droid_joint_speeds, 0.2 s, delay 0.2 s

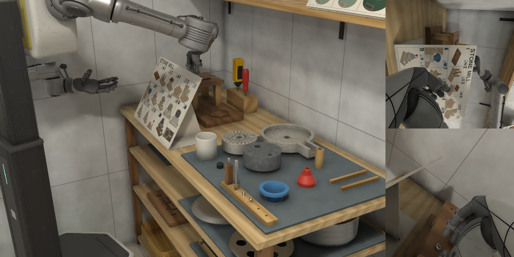R joints 56 42 -63 92 83 -51 -23, 666 -89 994, 0 0 -100, 26 97 0, 22, tips 15 32 134, 26 71 135, 7 69 135, -11 44 70. L joints -41 13 -15 132 102 -39 40, 295 63 1035, 20 -85 49, -84 11 53, 104, tips 9 10 133, 25 -112 135, 6 -113 135, -11 -113 131. Torso joints 889. Base. Camera -582 -1577 1520, 59 72 -37, 76 -65 -3

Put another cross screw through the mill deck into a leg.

[-0.30, 0.47, 0.13, 0.43, -0.59, 0.16, 0.81, 0.81, 0.000, 0.000, 0.000, 0.001, -0.005, 0.000, 0.000, 0.000, 0.000, 0.000, 0.000, 0.000, 0.00, 0.00, 0.01, -0.01, 0.01, 0.00, 0.00, 0.00, 0.000, 0.000, 0.000, 0.000, 0.000, 0.000, 0.000, 0.000, 0.000, 0.000, 0.000, 0.000, 0.001, 0.000, 0.000, 0.00]
